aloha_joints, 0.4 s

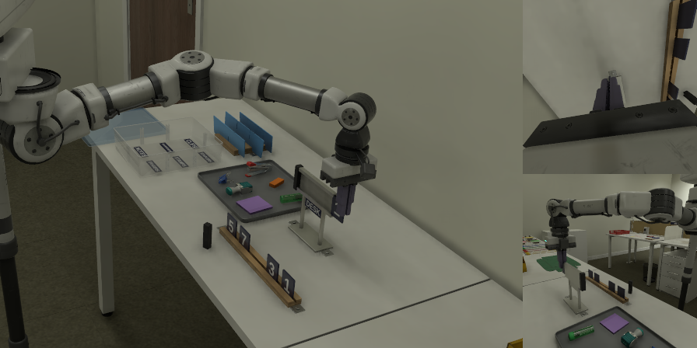R joints -35 101 98 67 76 87 34, 878 21 135, 1 0 -100, -90 -43 0, 3. Torso joints 571. Camera 571 -1238 846, 9 89 -45, 100 -7 7
[-0.613, 1.769, 1.711, 1.166, 1.335, 1.517, 0.592, 0.03, 0.571]

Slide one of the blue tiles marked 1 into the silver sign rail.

[-0.638, 1.771, 1.709, 1.189, 1.334, 1.514, 0.595, 0.00, 0.571]
